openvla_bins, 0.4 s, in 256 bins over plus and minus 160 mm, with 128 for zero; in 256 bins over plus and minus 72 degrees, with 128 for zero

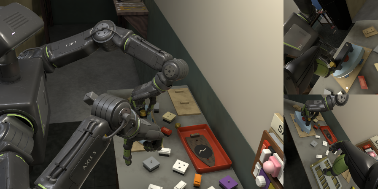R -3 153 806, -3 83 55, 72 -37 59, 68, tips 15 5 125, 24 88 126, 6 88 126, -10 40 66, -21 39 59. L 6 59 1100, -2 83 55, 95 19 -24, 16, tips 14 -31 125, 24 -62 125, 6 -62 126, -10 -43 56, -22 -42 50. Base. Camera 782, 3 -84 -55

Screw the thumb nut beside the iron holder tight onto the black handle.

128 128 128 128 128 128 181 128 128 128 128 128 128 128 128 128 128 128 128 128 128 128 128 125 127 130 78 94 93 128 142 128 129 116 128 128 116 128 128 128 131 128 128 128 128 128 128
